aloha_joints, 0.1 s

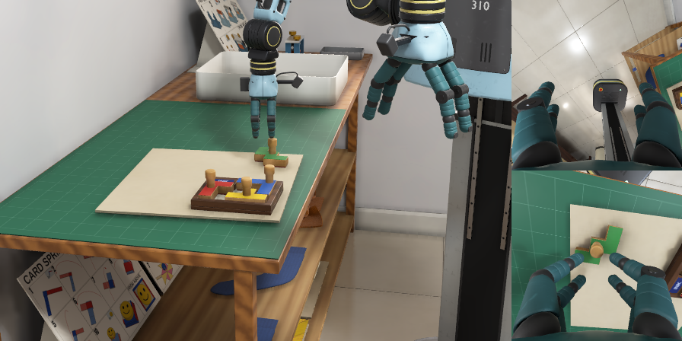R joints 19 138 -74 137 101 -29 -41, 175 -466 89, 0 0 -100, 75 66 0, 34, tips 19 -25 131, 19 25 131, -19 25 131, -19 -24 131. L joints 114 31 -101 74 -71 98 -48, 541 173 320, 0 0 -100, 0 -100 0, 112, tips 19 66 131, 19 -66 131, -19 -66 131, -19 66 131. Torso joints 669. Base. Camera 1439 736 624, -67 -66 -34, -69 72 -1
[1.995, 0.549, -1.762, 1.297, -1.234, 1.702, -0.835, 1.00, 0.019, 0.066, 0.131, 0.019, -0.066, 0.131, -0.019, -0.066, 0.131, -0.019, 0.066, 0.131, 0.328, 2.404, -1.295, 2.392, 1.769, -0.512, -0.713, 0.30, 0.019, -0.025, 0.131, 0.019, 0.025, 0.131, -0.019, 0.025, 0.131, -0.019, -0.024, 0.131, 0.669, 0.000, 0.000, 0.000]

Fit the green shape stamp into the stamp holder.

[1.994, 0.548, -1.762, 1.296, -1.234, 1.702, -0.835, 1.00, 0.019, 0.066, 0.131, 0.019, -0.066, 0.131, -0.019, -0.066, 0.131, -0.019, 0.066, 0.131, 0.281, 2.351, -1.294, 2.372, 1.694, -0.471, -0.640, 0.23, 0.019, -0.022, 0.131, 0.019, 0.020, 0.130, -0.019, 0.020, 0.130, -0.019, -0.019, 0.131, 0.669, 0.000, 0.000, 0.000]
